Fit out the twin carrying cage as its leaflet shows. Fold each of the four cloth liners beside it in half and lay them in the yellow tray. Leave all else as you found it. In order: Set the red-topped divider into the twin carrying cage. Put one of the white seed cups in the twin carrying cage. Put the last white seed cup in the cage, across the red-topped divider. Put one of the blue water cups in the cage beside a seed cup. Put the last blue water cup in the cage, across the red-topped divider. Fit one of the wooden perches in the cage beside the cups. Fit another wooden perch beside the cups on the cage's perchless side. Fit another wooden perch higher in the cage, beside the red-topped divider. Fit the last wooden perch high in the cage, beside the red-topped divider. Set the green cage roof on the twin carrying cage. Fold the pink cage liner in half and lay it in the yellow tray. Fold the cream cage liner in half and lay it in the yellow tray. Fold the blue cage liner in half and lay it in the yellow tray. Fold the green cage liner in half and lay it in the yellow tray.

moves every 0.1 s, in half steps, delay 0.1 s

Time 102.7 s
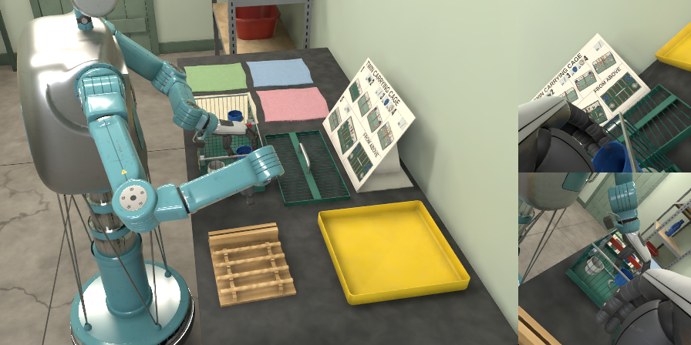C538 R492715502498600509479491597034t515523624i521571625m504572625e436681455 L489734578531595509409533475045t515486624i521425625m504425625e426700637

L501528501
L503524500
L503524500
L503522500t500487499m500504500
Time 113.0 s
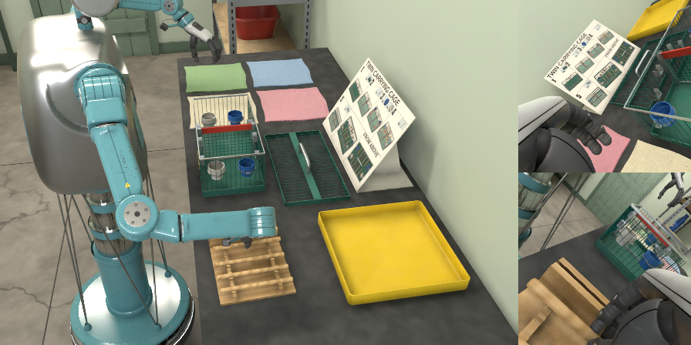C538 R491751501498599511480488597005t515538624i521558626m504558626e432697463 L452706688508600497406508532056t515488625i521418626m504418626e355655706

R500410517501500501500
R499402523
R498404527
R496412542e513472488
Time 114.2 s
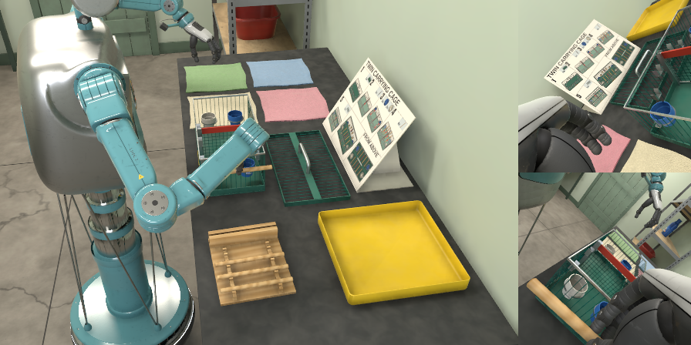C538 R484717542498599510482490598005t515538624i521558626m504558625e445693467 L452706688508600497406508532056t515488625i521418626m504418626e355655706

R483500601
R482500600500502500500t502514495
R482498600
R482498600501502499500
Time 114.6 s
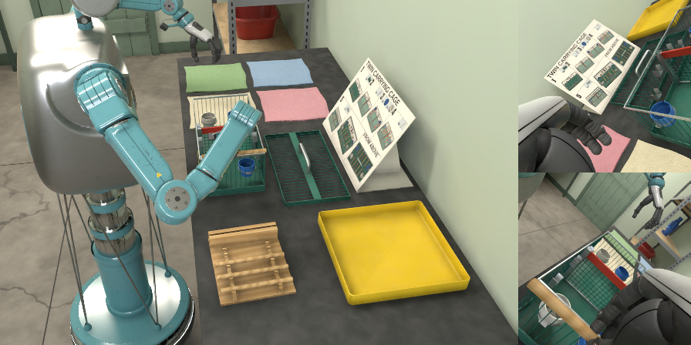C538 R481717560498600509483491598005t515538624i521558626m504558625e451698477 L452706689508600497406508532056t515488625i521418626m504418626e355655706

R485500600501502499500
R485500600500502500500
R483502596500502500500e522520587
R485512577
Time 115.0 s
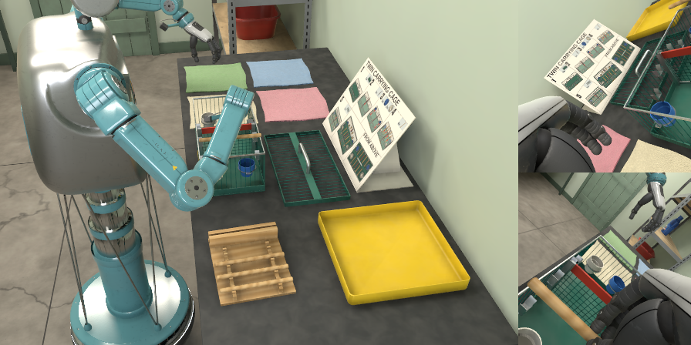C538 R478717581498600509484491598005t516538624i521558626m504558625e458702494 L452706689508600497406508532056t515488625i521418626m504418626e355655706

R490526556
R495530530500502500500
R498526510
hold
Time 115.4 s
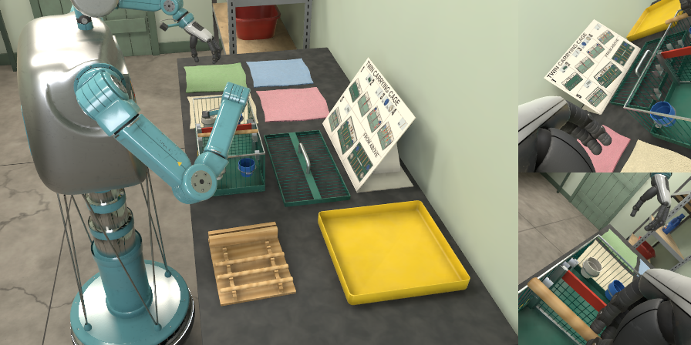C538 R476722591498600508485491599005t516538624i521558626m504558625e459706504 L452706689508600497406508532056t515488625i521418626m504418626e355655706

R500504497
hold
R500500500
hold
R501504499500498500500
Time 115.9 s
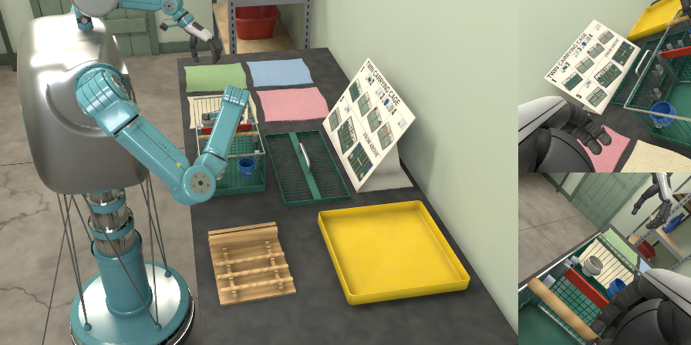C538 R476723591498600509485491599005t516538624i521558626m504558625e458706504 L452706689508600497406508532056t515488625i521418626m504418626e355655706

R506512497
R506526497500498500500
R503542497500498500500
R501554499
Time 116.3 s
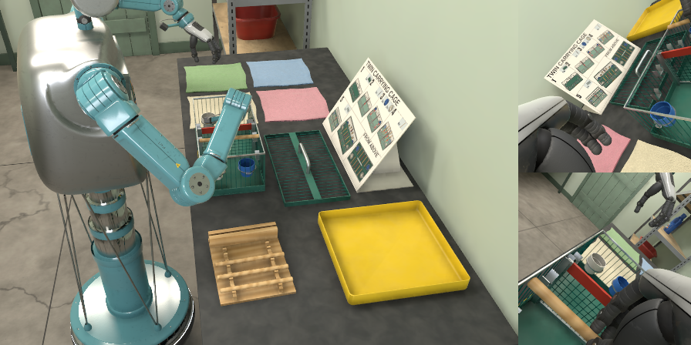C538 R476727591498600509484491598005t516538624i521558626m504558625e457707503 L452706689508600497406508532056t515488625i521418626m504418626e355655706

R500558500
R499552501
R500542500
R500532500
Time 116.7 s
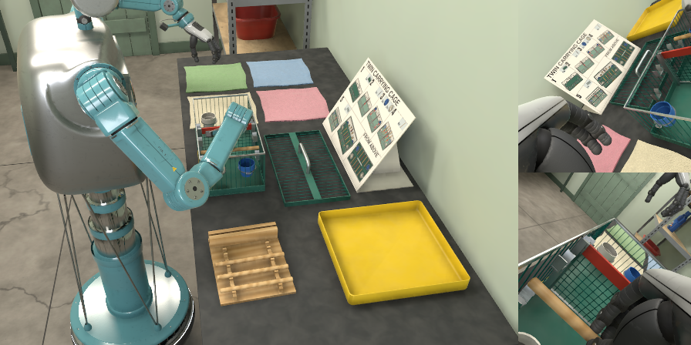C538 R477739591498600509484491598005t516538624i521558626m504558625e453710502 L452706689508600497406508532056t515488625i521418626m504418626e355655706

R500528500
R500522500
R500520500
R500514500
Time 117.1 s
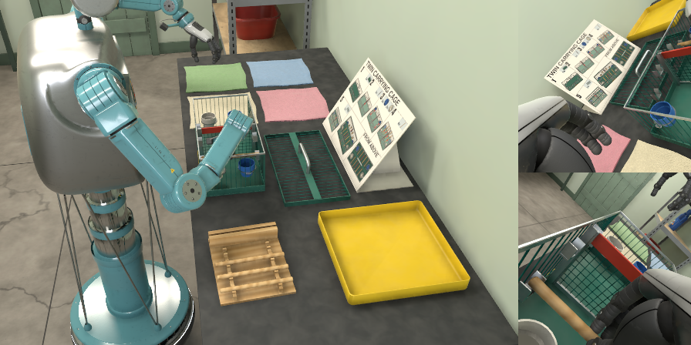C538 R477744591498600509484491598005t516538624i521558626m504558625e451711502 L452706689508600497406508532056t515488625i521418626m504418626e355655706

hold
hold
R500500500t501513495i499489495m500495498
hold
Rt501510497i500492497m500496499
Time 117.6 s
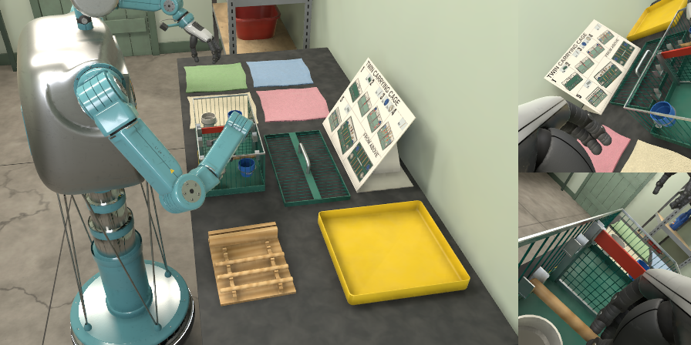C538 R477745591498600509484491598005t515537624i521557625m504558625e451711502 L452706689508600497406508532056t515488625i521418626m504418626e355655706

Rt500504499i500498500m500499500
Rt501500500i500501501m500501500
Rt500499500i500502501m500502500
Rt500499500i500502500m500502500
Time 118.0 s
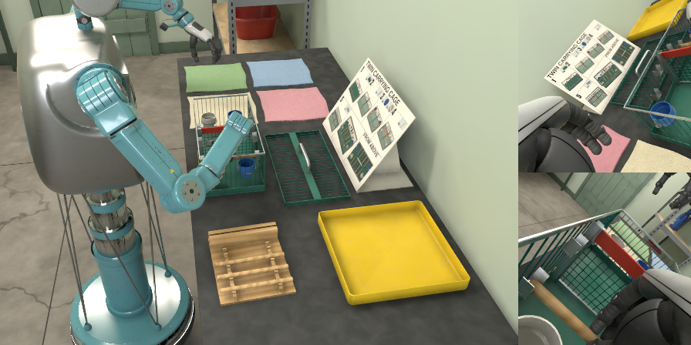C538 R477745591498600509484491598008t516536624i521559626m504559626e451711502 L452706689508600497406508532056t515488625i521418626m504418626e355655706

Rt500498500i500503500m500503500
Rt500495500i500506500m500505500
Rt500495500i500505500
hold
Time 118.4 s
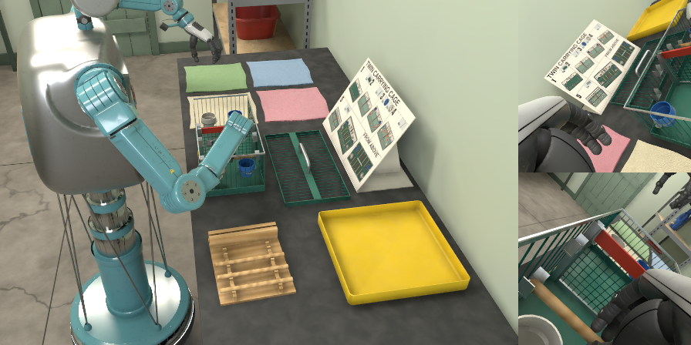C538 R477745591498600509484491598016t515532624i521563626m504563626e451711502 L452706689508600497406508532056t515488625i521418626m504418626e355655706

Ri500500499
hold
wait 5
R500492500t500496500i500503500m500503499
R500480500
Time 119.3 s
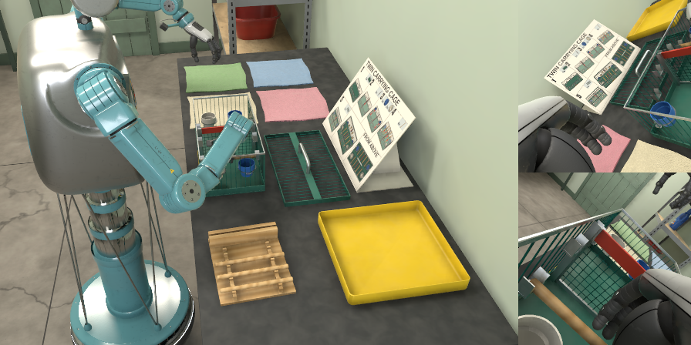C538 R477745591498600509484491598019t515530624i521564625m504565626e451711502 L452706689508600497406508532056t515488625i521418626m504418626e355655706

R500460500t500497500m500502500
R500444500
R500424500
R500408497
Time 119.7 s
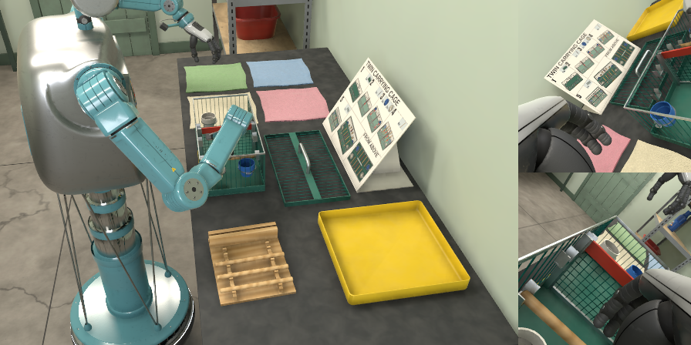C538 R477738591498600509484491598026t515526624i521567625m504567625e453710502 L452706689508600497406508532056t515488625i521418626m504418626e355655706

R503406483
R507416463e523474486
R510446435
R514476410501498501500
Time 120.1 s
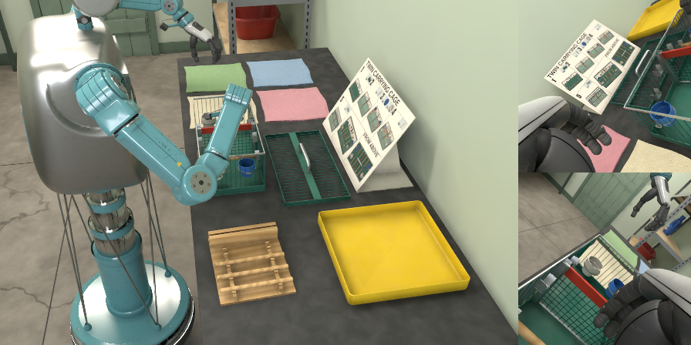C538 R477717586499600509484491598026t515526624i521567625m504567625e459703498 L452706689508600497406509532056t515488625i521418626m504418626e355655706

R515496397
R517500396
R517502399500498500500
R517502399
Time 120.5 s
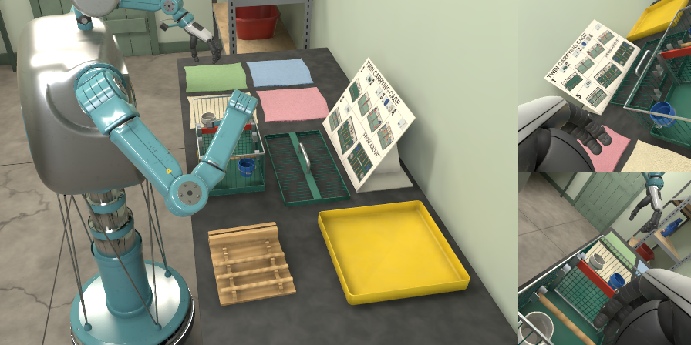C538 R481716564498599510483490598026t515526624i521567625m504567625e453698480 L452706688508600497406509532056t515488625i521418626m504418626e355655706

R517502396500498500500
R517500396e458468435
R517500396e458470444
R517502399500498500500
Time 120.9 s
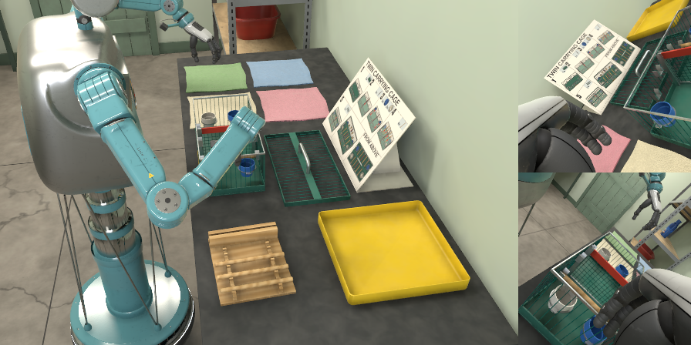C538 R484716545498599511482489598026t515526624i521567625m504567625e447693469 L452706688508600497406509532056t515488625i521418626m504418626e355655706

R517502399
R517502399
R515502397501500501500
R515506397
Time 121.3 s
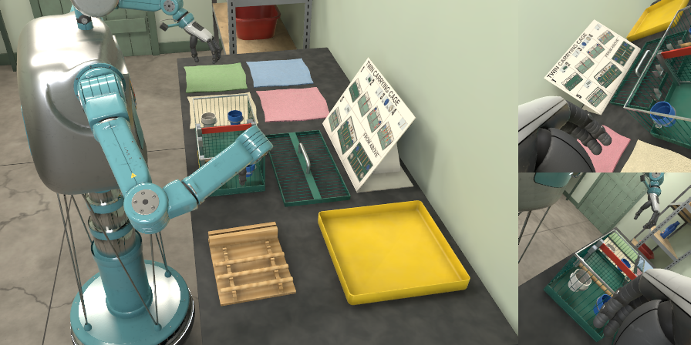C538 R488716524499599511481489597026t515526624i521567625m504567625e439686459 L452706689508600497406509532056t515488625i521418626m504418626e355655706

R515522400500498500500
R515540408
R512562423
R509578437
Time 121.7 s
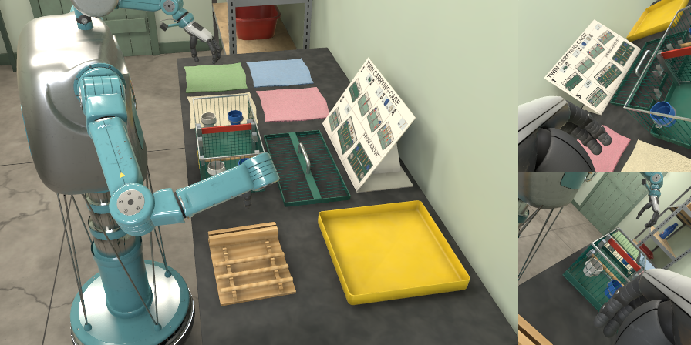C538 R491722501498599513480487597026t515526624i521567625m504567625e433685456 L452706689508600497406509532056t515488625i521418626m504418626e355655706

R505592453
R504596463
R504594472
R502586479
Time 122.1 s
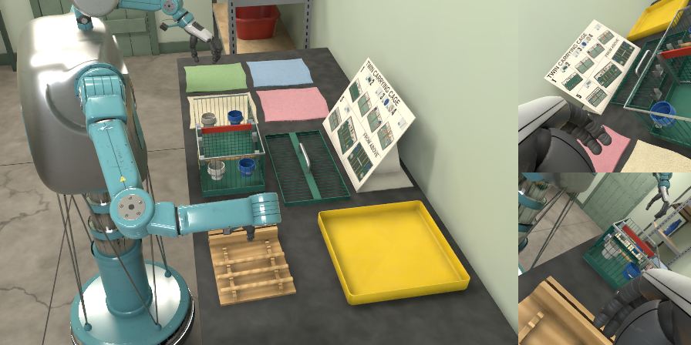C538 R493741491498599513480487597026t515526624i521567625m504567625e433691459 L452706689508600497406509532056t515488625i521418626m504418626e355655706

R500570489
R502556496
R501542499
R500528500
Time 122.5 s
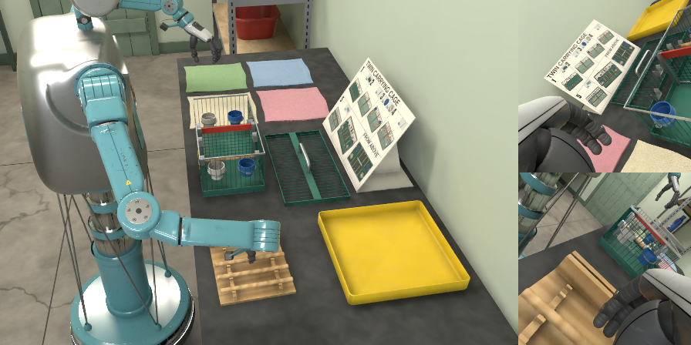C538 R493754489498599512480487597026t515526624i521567625m504567625e434695462 L452706689508600497406508532056t515488625i521418626m504418626e355655706

R499514501
hold
R500500500
hold
